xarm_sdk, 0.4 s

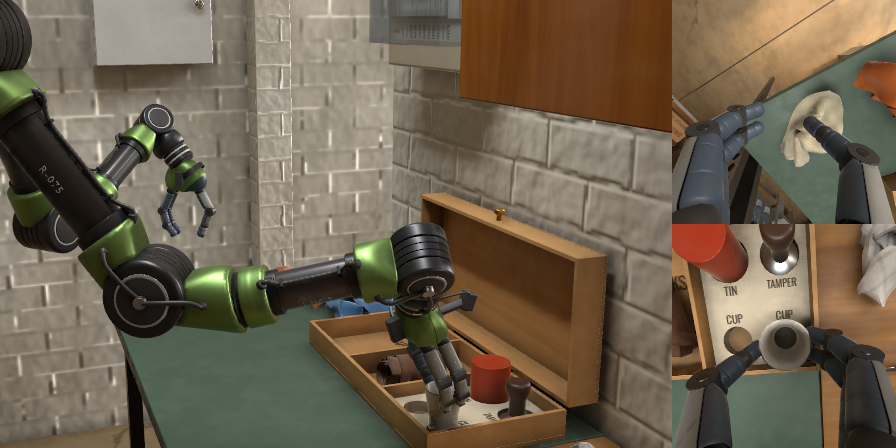R 655 -378 82, 31 0 -95, -1 -100 0, 43, tips 0 -30 145, 12 31 146, -12 29 146. L 477 467 141, 0 0 -100, 83 -56 0, 43, tips 0 30 146, 12 -29 146, -12 -29 147. Base. Camera 109 -1396 586, 35 91 -23, 93 -36 0
right.set_servo_cartesian([655.1, -378.2, 82.0, -179.9, -18.1, -0.3])
right.set_gripper_position(289)
right.move_thumb(0.0, -30.1, 144.9)
right.move_index(11.5, 30.9, 146.4)
right.move_middle(-11.5, 28.9, 146.1)
left.set_servo_cartesian([476.6, 467.5, 141.2, -179.7, 0.0, 55.8])
left.set_gripper_position(287)
left.move_thumb(0.0, 30.4, 146.0)
left.move_index(11.5, -29.3, 146.4)
left.move_middle(-11.5, -29.3, 146.5)
base.move(0.0, 0.0, 0.0)

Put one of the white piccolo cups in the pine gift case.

right.set_servo_cartesian([655.0, -378.3, 71.1, -179.9, -18.1, -0.3])
right.set_gripper_position(188)
right.move_thumb(0.0, -17.3, 141.9)
right.move_index(11.5, 19.3, 144.3)
right.move_middle(-11.5, 19.4, 144.1)
left.set_servo_cartesian([476.7, 467.3, 141.3, -179.8, 0.0, 55.8])
left.set_gripper_position(286)
left.move_thumb(0.0, 30.9, 145.9)
left.move_index(11.5, -29.2, 146.5)
base.move(0.0, -0.1, 0.0)
